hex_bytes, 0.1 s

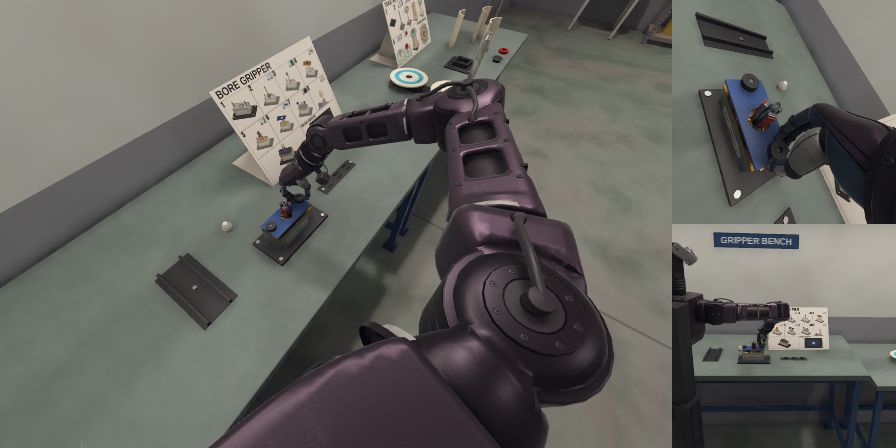R -99 518 435, 11 99 0, -99 11 4, 23, tips 13 19 105, 21 54 106, 6 54 106, -9 33 55, -18 33 50. Base. Camera 619, 0 83 56, 100 0 0

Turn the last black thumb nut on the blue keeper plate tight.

8067F97F781282A9D8E987FC8387F57F68327FE8027DB7FF800800800800800800800800800
